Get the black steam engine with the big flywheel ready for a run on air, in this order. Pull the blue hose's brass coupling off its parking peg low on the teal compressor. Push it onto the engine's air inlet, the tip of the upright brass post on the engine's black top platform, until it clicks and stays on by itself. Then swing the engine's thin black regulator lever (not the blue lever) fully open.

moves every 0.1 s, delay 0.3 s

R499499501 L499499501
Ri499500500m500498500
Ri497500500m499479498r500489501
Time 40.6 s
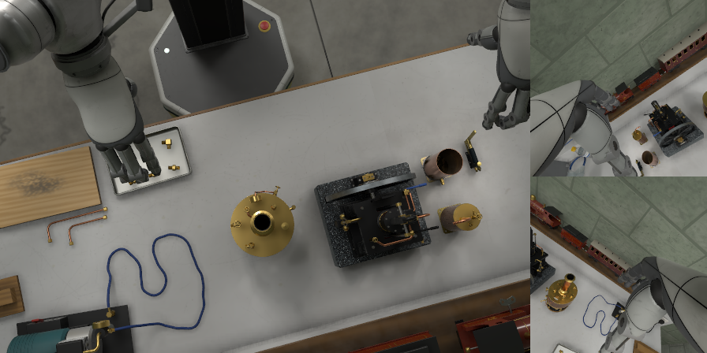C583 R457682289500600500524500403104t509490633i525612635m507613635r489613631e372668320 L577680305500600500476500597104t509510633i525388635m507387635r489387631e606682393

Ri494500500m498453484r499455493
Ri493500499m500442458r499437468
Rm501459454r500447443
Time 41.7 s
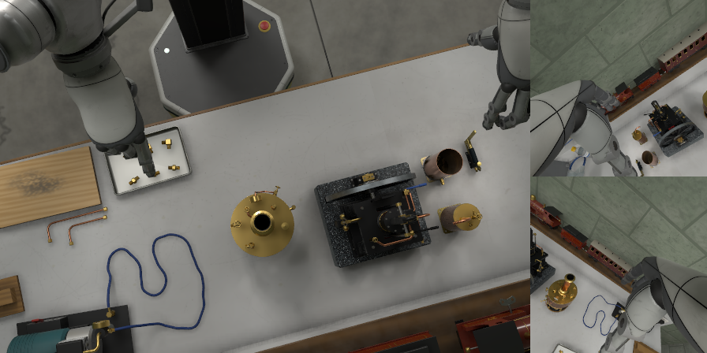C583 R457682289500600500524500403074t509490633i517612634m507547580r489543572e372668320 L578680305500600500476500597104t509510633i525388635m507387635r489387631e606682393

Lt502485504i501493497m500495500r500499500
Lt507453504i502476488m500485497r499490497
Lt514418492i503465478m499469492r497482493
Lt518407470i503464473m498460482r494466482
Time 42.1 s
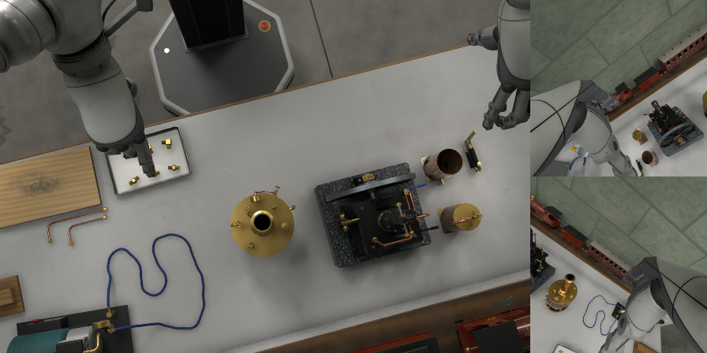C583 R457682289500600500524500403074t509490633i517612634m507547580r489543572e372668320 L578680305500600500476500597104t509507634i525387635m507386635r489387631e606682393

Lt515430463m498465479r494473483
Li501490489m499484488r496483488
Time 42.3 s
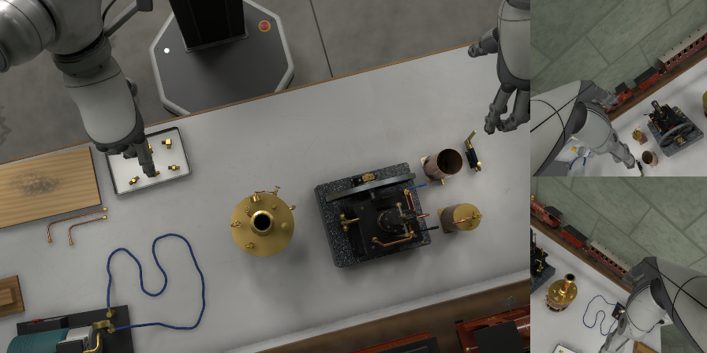C583 R457682289500600500524500403074t509490633i517612634m507547580r489543572e372668320 L578680305500600500476500597081t516466638i527367625m506370633r488377628e606682393

Li500499498m500495495r498494494
Lt500500499i496514513m500511509r499500500
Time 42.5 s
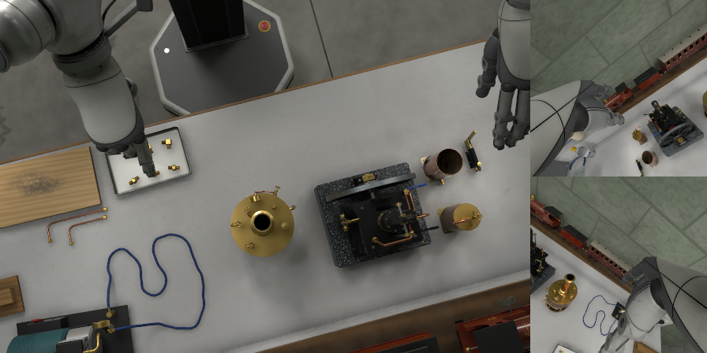C583 R457682289500600500524500403074t509490633i517612634m507547580r489543572e372668320 L578680305500600500476500597047t527409614i528348609m505343619r483354616e606682393

Lt498514502i490545529m499550521r500525514
Lt495533496i490580529m500598501r504579513
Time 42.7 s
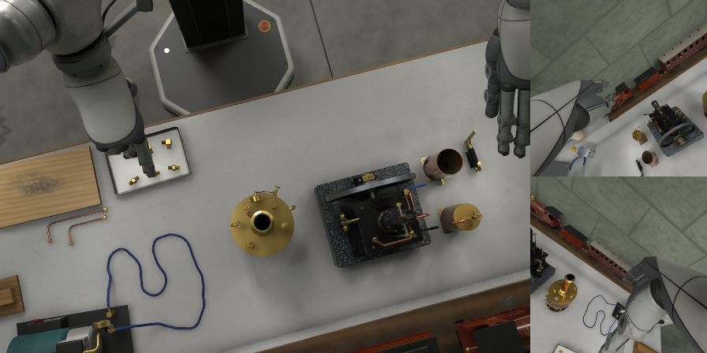C583 R457682289500600500524500403074t509490633i517612634m507547580r489543572e372668320 L578680305500600500476500597038t530397602i529346606m505339615r482349611e606682393

Lt494547487i495581515m502598459r508601475
Lt495542484m503558450r507574446
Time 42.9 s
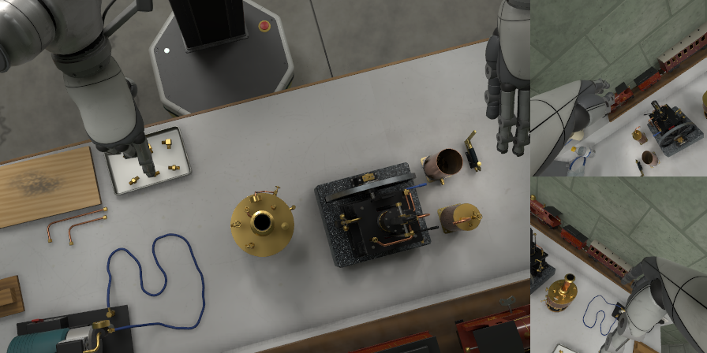C583 R457682289500600500524500403074t509490633i517612634m507547580r489543572e372668320 L578680305500600500476500597024t530399603i524363621m504356627r481355616e606682393

Lt498521486i502532496m502516467r504529453
Lt499508493i501513497m501503491
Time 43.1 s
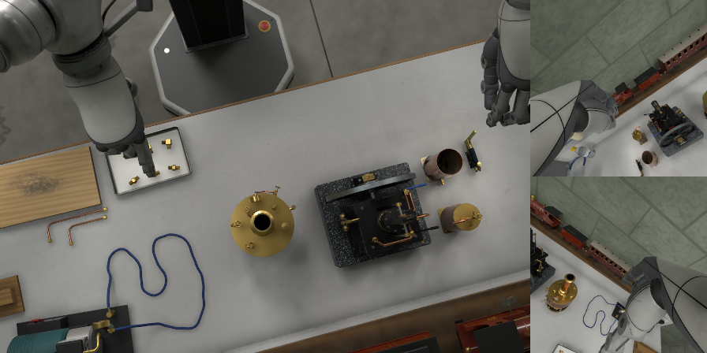C583 R457682289500600500524500403074t509490633i517612634m507547580r489543572e372668320 L578680305500600500476500597000t525429603i517416639m505437617r485428622e606682393

Lt500503498i500506498m500501494r500501493
Lt500502498r500500496
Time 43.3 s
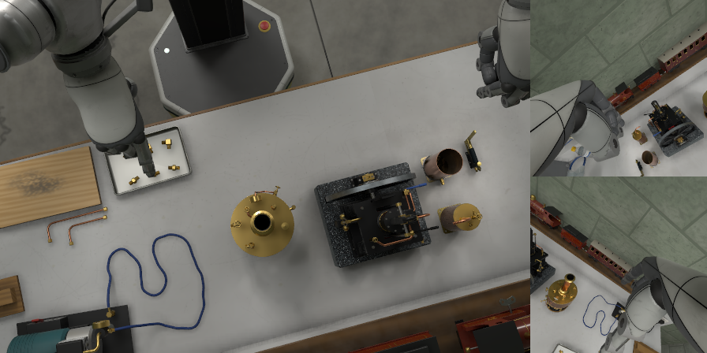C583 R457682289500600500524500403074t509490633i517612634m507547580r489543572e372668320 L578680305500600500476500597000t523449589i518442636m506452586r489456579e606682393

hold
hold
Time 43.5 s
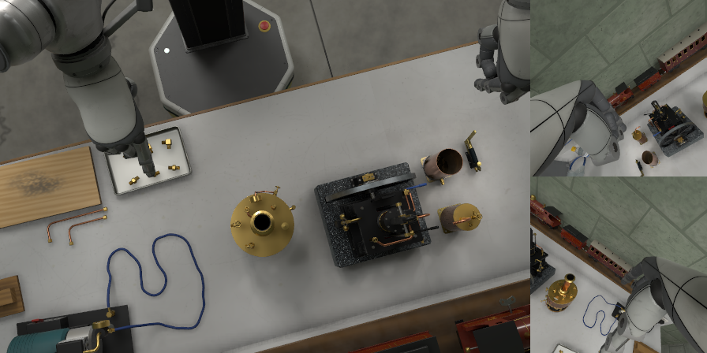C583 R457682289500600500524500403074t509490633i517612634m507547580r489543572e372668320 L578680305500600500476500597000t523451588i519447635m507453583r489457574e606682393

hold
R496504500499501499500t500503501i499497502 L498501502499499501500
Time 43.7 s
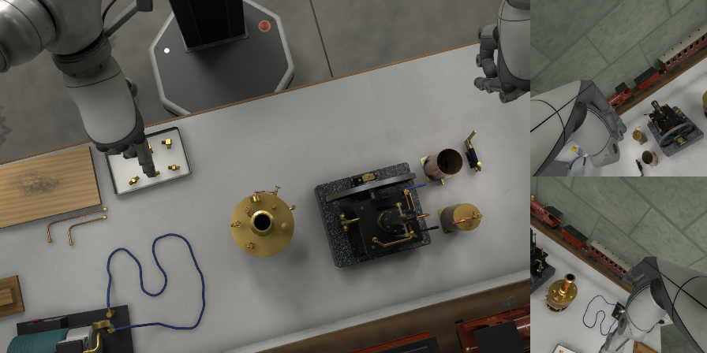C583 R457682289500600500524500403074t509490633i517612634m507547580r489543572e372668320 L578680305500600500476500597000t523452586i519448634m507453580r489457572e606682393

R493509496499503498500i499494502 L498504502498498502500
R488517491499505496500t501505501 L498508501497496503500
R482525486498508494500t500511502i500487502m500500499r500500498 L498512500495494505500
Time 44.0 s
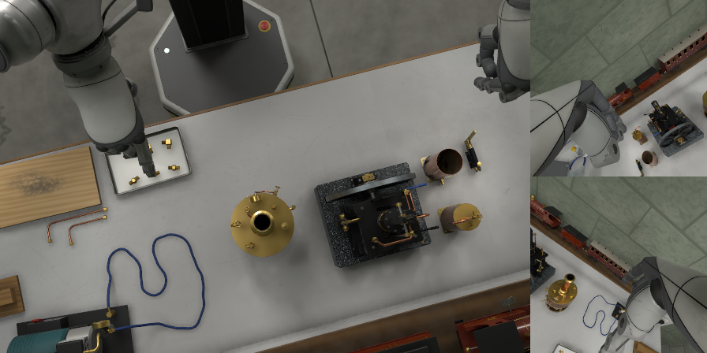C583 R456682289500600500524500403073t509490633i517612634m507547580r489543572e371668320 L577680305499600500475500597000t523452586i519448634m507453580r489457572e606682393

R477533481497510491500t500500499i500504499m500499500r500500499 L497518500494491507500
R473539478496512490500t500500499i500504498 L497523500492489508500
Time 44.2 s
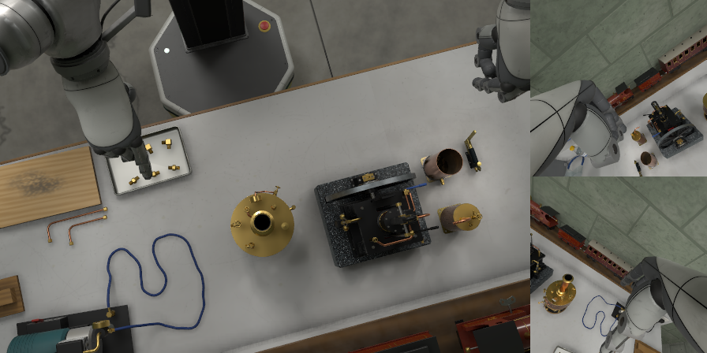C583 R455686287503600499520498402067t509493634i516605636m507547580r489543572e368671320 L577682305497600498473501596000t523452586i519448634m507453580r489457572e607683395

R472542477496513490500t500500499i500504498m500500501r500500501 L497526501491488509500
R472543477496514490500t501505500i500494499 L498527501491487510500
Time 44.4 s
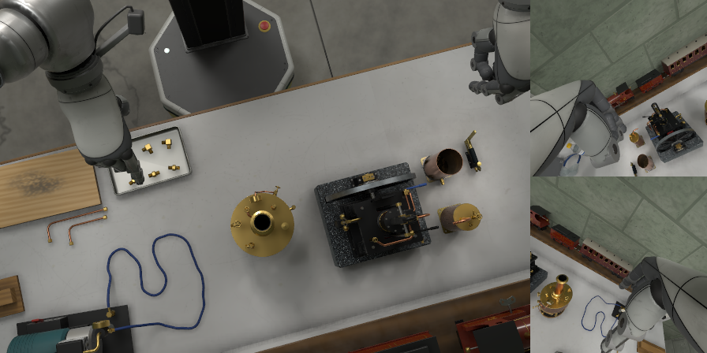C583 R450693283509600496513495401058t510499635i516599638m507547580r489543570e362675321 L577686305493599493467504594000t523452586i519448634m507453580r489457572e609686398

R473543476496514489500i500491500 L498529501490487511500
R473542476496513489500t501505500i500496500 L498529500490487511500
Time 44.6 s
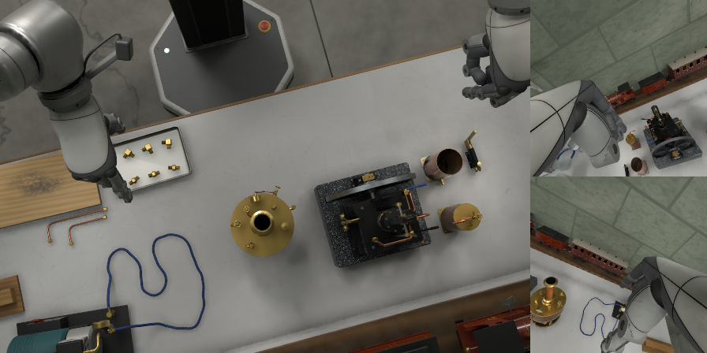C583 R445702277515599492503492400062t510497634i516604636m507547580r489543571e354681323 L576692304487598486458508590000t523452586i519448634m507453580r489457572e611688403

R473543476496513490500t501506500i500496500 L498529500490487511500
R473543477496513490500i500497500e481516513 L497529500491487511500
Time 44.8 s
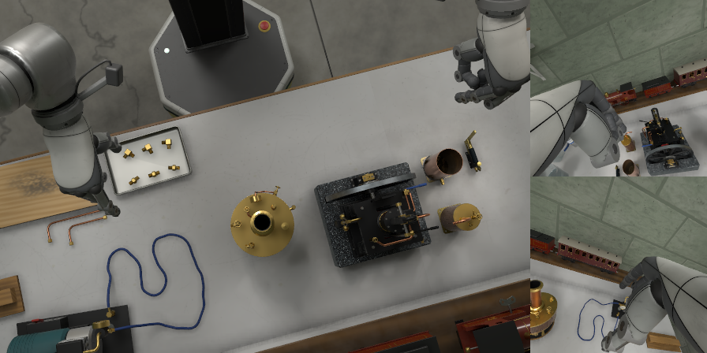C583 R439711272522597488492489401056t510501634i516598636m507547581r489543571e348686325 L576698304481596478449510585000t523452586i519448634m507453580r489457572e613691408

R473543477496513490500t501506500 L498530500491487511500
R473543477496513490500t501505500i500496500 L498530500490487511500
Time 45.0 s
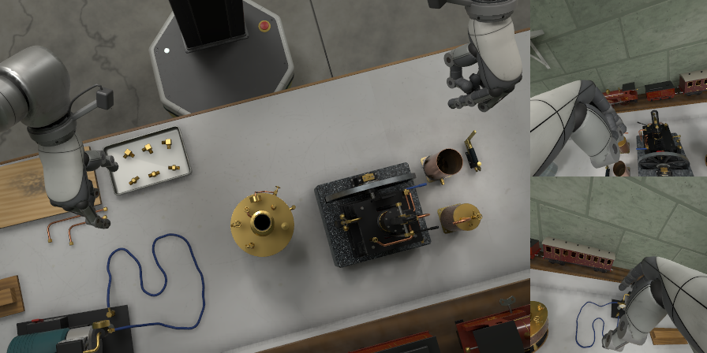C583 R434720266528594483482487402052t511504634i516597636m507547581r489543571e343691328 L575704303477592469440512579000t523452586i519448634m507453580r489457572e614693412

R474543476496514490500t501507500i500493500 L497529501490487510500
R474543476496514490500i500490500 L497529501491487510500
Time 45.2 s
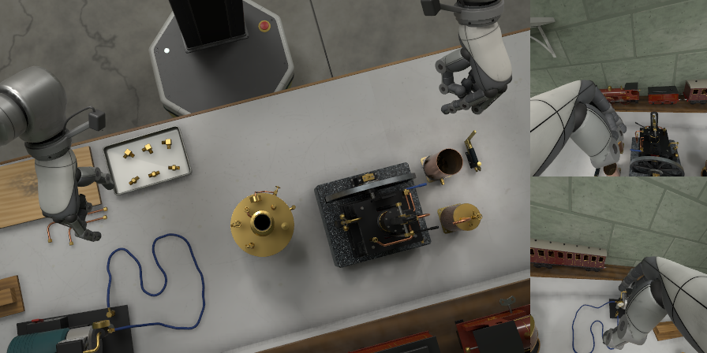C583 R429729261533592477472487405048t511507634i516594636m507547581r489543571e339694332 L574710303473588460432511572000t523452586i519448634m507453580r489457572e615695416

R474543476496514490500t501506500i500491500 L497530500491487511500
R474542477496513490500i500496500 L496529500490487511500
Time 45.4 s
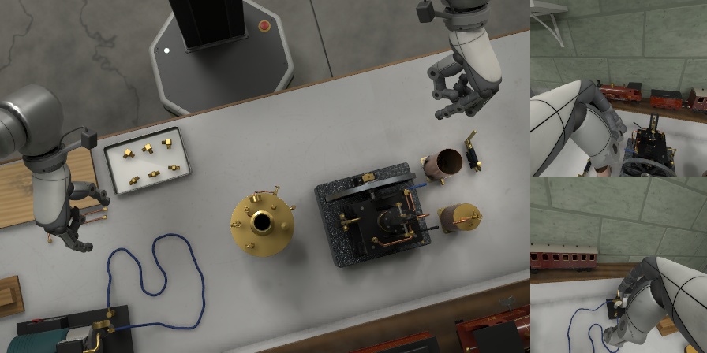C583 R423739255537588471462487409042t512511634i516591636m507547581r489543571e336697333 L574716302471582451424511564000t523452586i519448634m507453580r489457572e615697419

R479534481496511492500t501506500i500496500 L497523500492490508500e503509496
R484525486497509494500t501507500i500495500 L497516500495493506500e502509492
